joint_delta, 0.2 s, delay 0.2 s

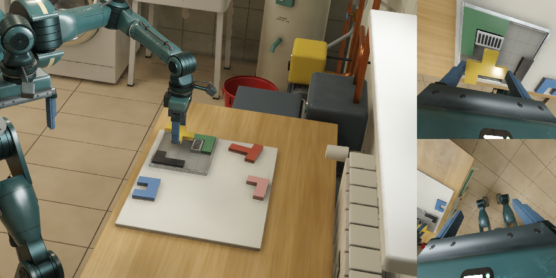R joints 115 12 -89 87 -66 97 -103, 416 13 338, 0 0 -100, 0 -100 0, 110. L joints 104 119 -115 112 79 -80 39, 213 556 69, 1 0 -100, 69 -72 0, 88. Torso joints 358. Base. Camera 1586 -460 1083, -66 54 -52, 60 80 8

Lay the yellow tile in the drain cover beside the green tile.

R500500500501500500500500 L486522488482496529456491 B500500500
